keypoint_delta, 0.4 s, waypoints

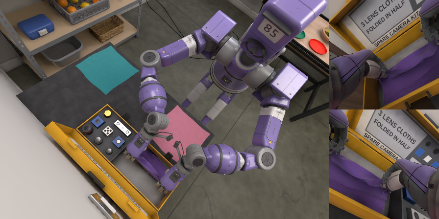R 38 815 137, -8 99 -8, -65 -11 -75, 0, tips 16 48 123, 20 62 125, 5 60 125, -13 56 122. L 167 816 26, -7 99 -8, 65 11 75, 0, tips 15 -49 124, 22 -64 125, 3 -62 126, -12 -56 122. Base. Camera 1663, 19 89 41, 98 -21 0

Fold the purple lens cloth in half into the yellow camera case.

R480514480496501491491497485t503527484i500484494m500490496r500500500 L481515478492499490492497491t504470484i499515495m501514494r500500500 B500500500
